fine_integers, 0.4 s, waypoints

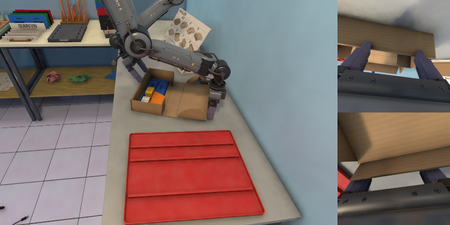R 481 -157 26, -1 -5 -100, 19 98 -5, 94. L 122 34 76, 60 -8 -80, 14 99 0, 94. Base. Camera 293 -921 657, -1 75 -66, 100 6 5
48127,-15658,2645,-2940,-31244,837,9392,12224,3436,7592,1740,24894,-584,9376,0,0,0

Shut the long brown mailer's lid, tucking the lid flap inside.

46060,-15373,7994,-3273,-30456,4964,9391,12249,3431,6730,1762,25077,-543,9400,-1,-8,-3
